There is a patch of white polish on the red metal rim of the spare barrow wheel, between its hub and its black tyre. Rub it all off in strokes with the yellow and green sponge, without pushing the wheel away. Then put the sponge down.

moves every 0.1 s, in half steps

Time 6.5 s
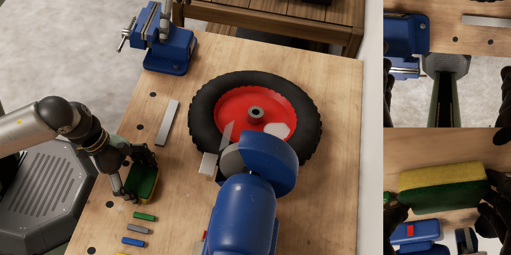C551 R479756417555584495522492597079t500450645i523547647m500547647r477545647e378700381 L496698497500600500477500403126t500576645i523426647m500426647r477426647e456615562

hold
R500494504 L497498505
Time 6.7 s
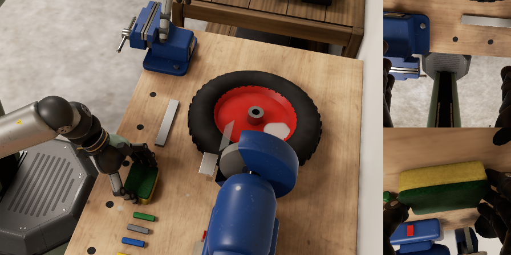C551 R479756417555584494522492597079t500450645i523547647m500547647r477545647e378700381 L496698497500600500477500403126t500576645i523426647m500426647r477426647e456615562

R506482510 L496496520
R513466518 L495490538
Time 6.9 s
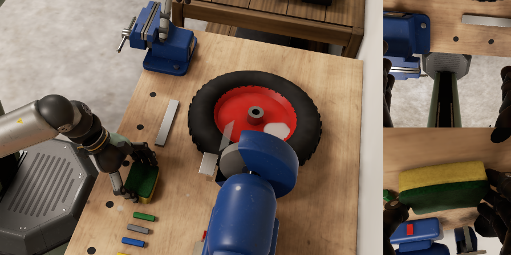C551 R480755417555584495522492597079t500450645i523547647m500547647r477545647e380700381 L496698498500600500477500403126t500576645i523426647m500426647r477426647e456615563

R520448527e550486509 L493486555
R525438534e562464506 L490484565e489482551
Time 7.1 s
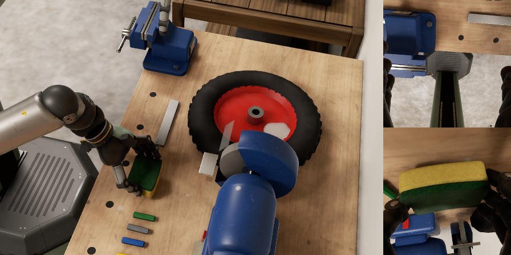C551 R482749420555584495522491597079t500450645i523547647m500547647r477545647e384699382 L496697504500600500477500403126t500576645i523426647m500426647r477426647e456613569

R537428540e575446508 L490484565e481476549
R547424543498498499500e581440514 L490486556e483480541
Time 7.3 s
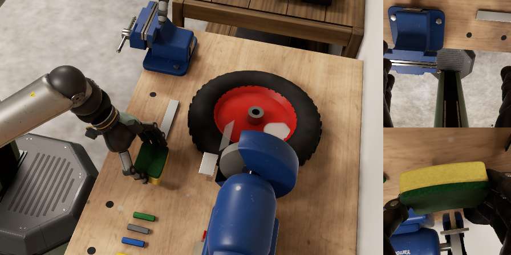C551 R486742424555583495522491597079t500450645i523547647m500547647r477545647e392693383 L495695511500600499477499403126t500576645i523426647m500426647r477426647e454610575

R558428545499494497500e581436523 L494488545
R568438548499490497500e572436523 L495492534
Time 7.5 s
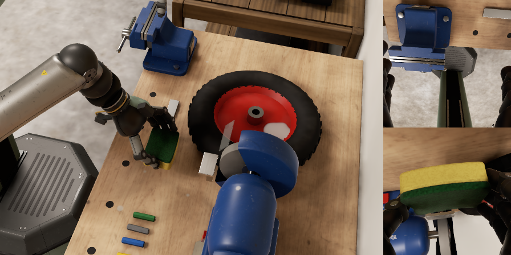C551 R491735428556583495521492597079t500450645i523547647m500547647r477545647e401686384 L494694515500600499477499403126t500576645i523426647m500426647r477426647e452609579

R577448548499490497500e573432532 L496494520
R581456548499490497500e569434537
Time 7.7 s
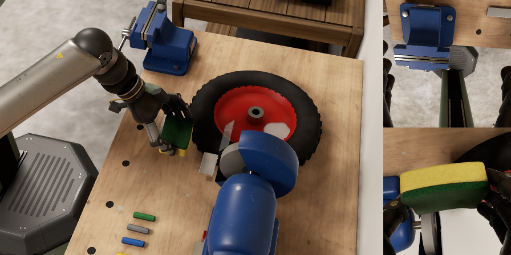C551 R502728434557582497516492598079t500450645i523547647m500547647r477545647e408679388 L494693518500600499477500403126t500576645i523426647m500426647r477426647e452609582

R585462550498490495500e564450541
R585470548498490495500e561472546
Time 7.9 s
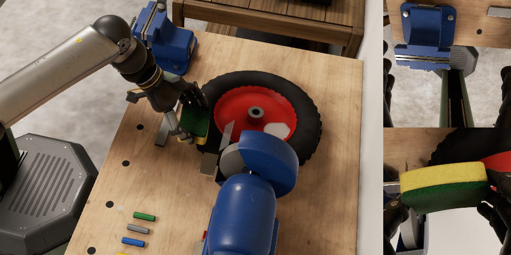C551 R512724439558581499513492599079t500450645i523547647m500547647r477545647e416673392 L494693518500600500477500403126t500576645i523426647m500426647r477426647e452609582

R585480548500490496500
R586490551500490496500
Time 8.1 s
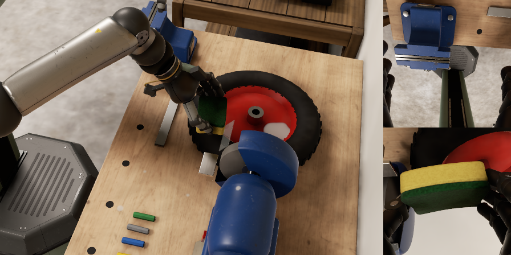C551 R519722443559581501510492599079t500450645i523547647m500547647r477545647e422671398 L494693518500600500477500403126t500576645i523426647m500426647r477426647e452608582

R585504553500492496500
R585514553498492495500
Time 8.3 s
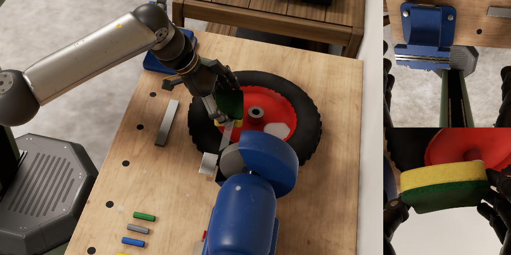C551 R532722449560580503505492600079t500450645i523547647m500547647r477545647e429671405 L494693518500600500477500403126t500576645i523426647m500426647r477426647e452608582

R573522546498492495500
R561526542500492496500
